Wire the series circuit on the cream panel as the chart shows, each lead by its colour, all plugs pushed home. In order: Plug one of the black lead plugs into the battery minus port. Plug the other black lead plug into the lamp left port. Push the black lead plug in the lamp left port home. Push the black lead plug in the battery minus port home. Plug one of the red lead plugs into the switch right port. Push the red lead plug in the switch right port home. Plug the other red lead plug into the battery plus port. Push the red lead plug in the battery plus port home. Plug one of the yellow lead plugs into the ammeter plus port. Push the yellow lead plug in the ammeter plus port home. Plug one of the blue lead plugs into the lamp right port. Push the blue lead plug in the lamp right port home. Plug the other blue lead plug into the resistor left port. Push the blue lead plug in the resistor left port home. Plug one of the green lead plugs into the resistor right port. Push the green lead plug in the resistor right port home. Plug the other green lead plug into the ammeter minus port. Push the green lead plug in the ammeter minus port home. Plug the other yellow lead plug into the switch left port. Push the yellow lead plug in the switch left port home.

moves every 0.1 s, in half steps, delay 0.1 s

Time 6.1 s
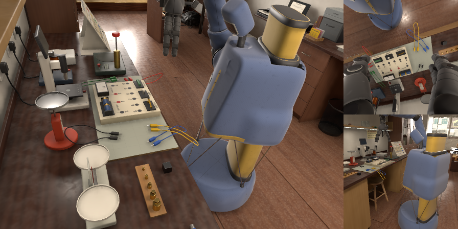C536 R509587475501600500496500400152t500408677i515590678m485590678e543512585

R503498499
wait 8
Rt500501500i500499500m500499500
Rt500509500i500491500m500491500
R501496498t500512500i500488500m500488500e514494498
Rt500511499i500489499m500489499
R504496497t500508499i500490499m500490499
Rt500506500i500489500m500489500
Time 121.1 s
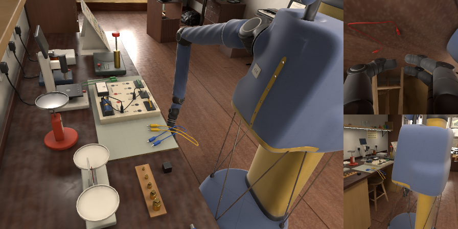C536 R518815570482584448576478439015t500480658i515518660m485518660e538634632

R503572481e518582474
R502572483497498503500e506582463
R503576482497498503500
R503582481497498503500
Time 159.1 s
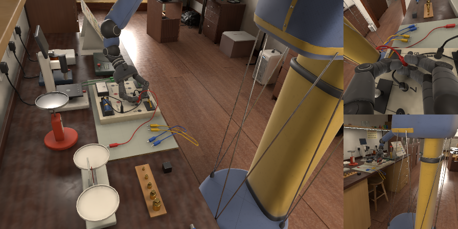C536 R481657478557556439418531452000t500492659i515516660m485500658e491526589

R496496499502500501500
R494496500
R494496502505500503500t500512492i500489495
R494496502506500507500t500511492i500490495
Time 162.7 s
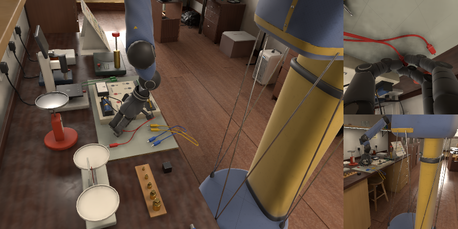C536 R464668436457590503459483410000t500492659i515517660m485501659e472526520

Rt500498500i500502500m500502500
R504498501501500502500t500497500i500503500m500503500
Rt500496500i500504500m500504500
Rt500490499i500509499m500513500
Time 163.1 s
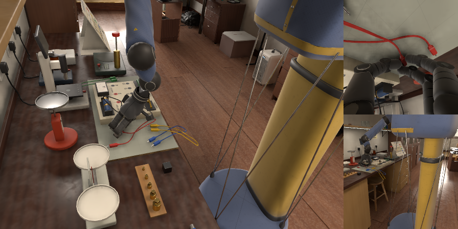C536 R464668436456590503459483410001t500489659i515520661m485504659e472526520

Ri500506499m500513501
Ri500502499m500511501
Rt500498500i500497500
R501494498i500494500
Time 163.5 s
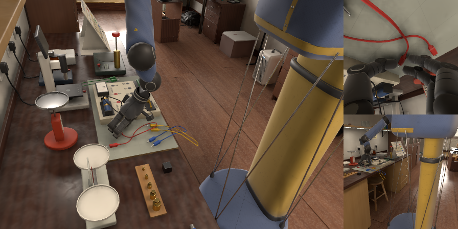C536 R464668436456590503459483410018t500480658i515525660m485517660e472526520

R503480497499500504500i500494500
R506466498501500510500
R510460499501500520500
R510462499502500529500e504502453
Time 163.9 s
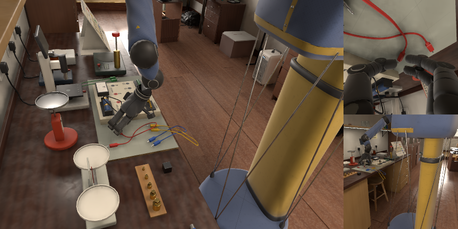C536 R465662436450586502461480410015t500480659i515519660m485518660e472525518

R510476497502500522500
hold
R501498498501502504500
hold
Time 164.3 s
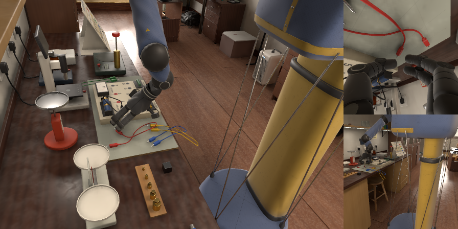C536 R465659435441581503463476410015t500480659i515519660m485518660e472525513

hold
hold
Re505518517
Re510538537
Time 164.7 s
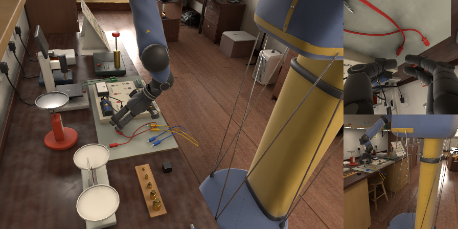C536 R465659435441581503463476410015t500480659i515519660m485518660e472527514

R502498499e515550546
Re516550543
Re518548541
R503496497e519548538
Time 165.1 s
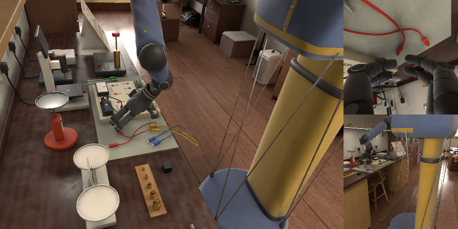C536 R465659435442581503462477410015t500480659i515519660m485518660e476537522

Re521548538
Re522550535
Re524550535
Re526548532
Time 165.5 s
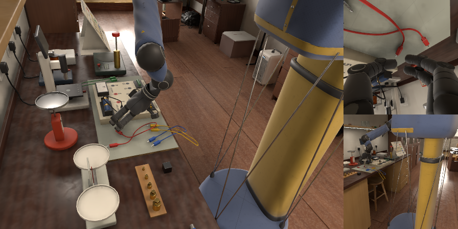C536 R465659435442581503462477410015t500480659i515519660m485518660e480548529

Re525546530
Re527546530
R501496498e528546527
R501496498e528544527
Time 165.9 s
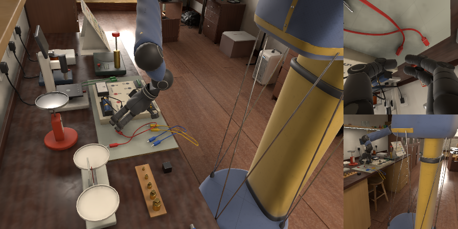C536 R465659436442581503462477410015t500480659i515519660m485518660e486557534

Re530546525
Re532544524
Re533544522
Re533542522
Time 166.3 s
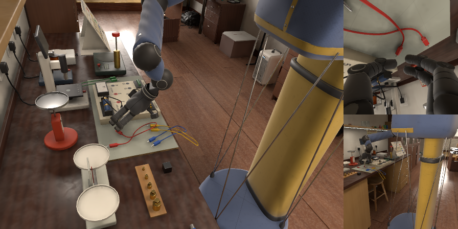C536 R465659435442581503462477410015t500480659i515519660m485518660e493567538

Re531540521
R502496499e526532518
Re521524515
Re518520514
